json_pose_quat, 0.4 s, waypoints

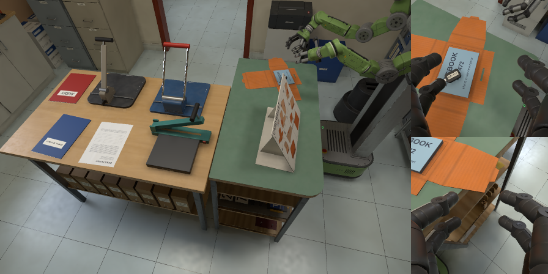R 561 -235 63, 58 49 -65, 64 -76 0, 50, tips 18 -33 147, 18 33 147, -18 33 147, -18 -33 147. L 499 48 189, 37 -64 -67, -87 -50 0, 92, tips 18 54 147, 18 -54 147, -18 -54 147, -18 54 147. Base. Camera 735 1394 1075, 19 -58 -79, -97 -24 -6
{"right": {"position": [0.561, -0.235, 0.063], "rotation": [0.144, -0.853, -0.311, -0.394], "gripper": 0.050, "thumb": [0.018, -0.033, 0.147], "index": [0.018, 0.033, 0.147], "middle": [-0.018, 0.033, 0.147], "ring": [-0.018, -0.033, 0.147]}, "left": {"position": [0.499, 0.048, 0.189], "rotation": [0.203, 0.791, -0.457, 0.353], "gripper": 0.092, "thumb": [0.018, 0.054, 0.147], "index": [0.018, -0.054, 0.147], "middle": [-0.018, -0.054, 0.147], "ring": [-0.018, 0.054, 0.147]}, "base": [0.000, 0.000, 0.000]}

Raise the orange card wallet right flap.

{"right": {"position": [0.561, -0.237, 0.070], "rotation": [0.145, -0.853, -0.311, -0.394], "gripper": 0.056, "thumb": [0.018, -0.038, 0.147], "index": [0.018, 0.038, 0.147], "middle": [-0.018, 0.037, 0.147], "ring": [-0.018, -0.037, 0.147]}, "left": {"position": [0.502, 0.052, 0.180], "rotation": [0.192, 0.794, -0.453, 0.357], "gripper": 0.093, "thumb": [0.018, 0.055, 0.147], "index": [0.018, -0.054, 0.146], "middle": [-0.018, -0.054, 0.146], "ring": [-0.018, 0.054, 0.146]}}
